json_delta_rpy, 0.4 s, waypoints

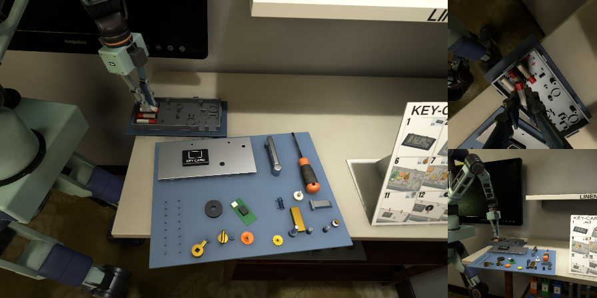R 215 280 81, 18 -5 -98, 27 96 0, 13. Base. Camera 506 -229 613, -7 59 -81, 99 16 3

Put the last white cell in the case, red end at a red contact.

{"arm": {"position": {"x": -22.3, "y": 42.2, "z": -8.2}, "rotation": {"roll": 0.5, "pitch": -0.1, "yaw": 24.0}, "grip": 0.07}, "base": {"forward": 0.0, "left": 0.1, "turn_left": 0.0}}
